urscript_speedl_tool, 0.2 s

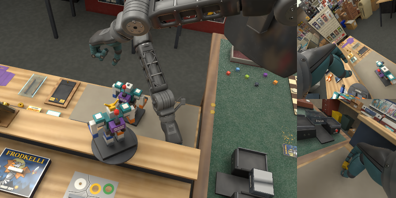R 171 964 586, 16 99 3, 23 -1 -97, 23, tips 15 20 124, 15 73 125, 6 43 74, -10 40 66. L -99 542 635, 0 100 2, 92 1 -40, 19, tips 15 -23 124, 15 -70 125, 6 -44 74, -10 -40 66. Base. Camera 979, 4 75 66, 100 -6 0

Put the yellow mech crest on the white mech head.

speedl(in_tool([0.000, 0.000, 0.000, 0.00, 0.00, 0.00]), a=5) # right
rq_move(212) # right
set_thumb([0.006, 0.026, -0.001]) # right
set_index([0.001, -0.020, 0.000]) # right
set_middle([0.000, 0.000, 0.000]) # right
set_ring([0.000, 0.000, 0.000]) # right
speedl(in_tool([0.000, 0.000, 0.000, 0.00, 0.00, 0.00]), a=5) # left
rq_move(205) # left
set_thumb([0.000, 0.000, 0.000]) # left
set_index([0.000, 0.000, 0.000]) # left
set_middle([0.000, 0.000, 0.000]) # left
set_ring([0.000, 0.000, 0.000]) # left
set_base([0.000, 0.000, 0.00])
